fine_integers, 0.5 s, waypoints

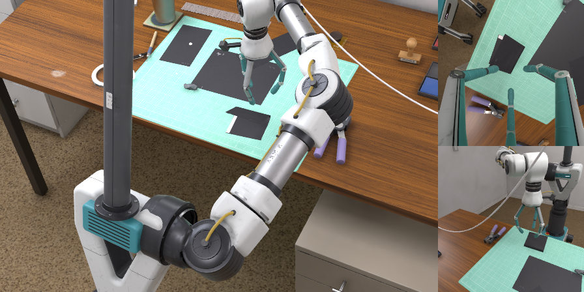R 689 11 859, -1 0 -100, 100 6 -1, 63, tips 0 -38 200, 33 19 199, -33 19 199. Base. Camera -522 -704 2230, 54 39 -75, 50 -86 -8
68886,1138,85943,-21457,-22872,35,6316,0,-3818,19954,3303,1920,19914,-3262,1861,19914,0,0,0

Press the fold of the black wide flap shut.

67761,2863,80536,-20785,-23512,-55,6359,0,-3781,19932,3297,1894,19898,-3262,1870,19878,-21,2,-1
